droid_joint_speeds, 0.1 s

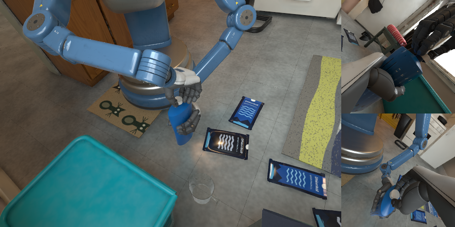R joints 71 3 -84 66 105 -82 -83, 635 176 470, 1 -4 -100, -80 60 -3, 24, tips 22 42 176, 30 93 179, 6 81 178, -17 80 173, -40 83 155. L joints 19 39 -74 91 -79 -59 -147, 670 144 340, 73 -68 0, -68 -73 -3, 29, tips 21 -40 176, 29 -91 177, 6 -91 177, -18 -91 172, -38 -96 154. Torso joints 14. Camera 1134 203 1009, -62 -9 -78, 3 99 -14

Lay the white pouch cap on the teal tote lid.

[0.02, 0.00, 0.02, 0.02, 0.00, -0.02, 0.03, 0.93, -0.021, -0.050, 0.030, 0.004, 0.018, 0.015, 0.001, 0.019, 0.013, 0.000, 0.000, 0.000, 0.000, 0.000, 0.000, 0.00, 0.00, 0.00, 0.00, 0.00, 0.00, 0.00, 0.89, 0.000, 0.000, 0.000, 0.000, 0.000, 0.000, 0.000, 0.000, 0.000, 0.000, 0.000, 0.000, 0.000, 0.000, 0.000, 0.000]
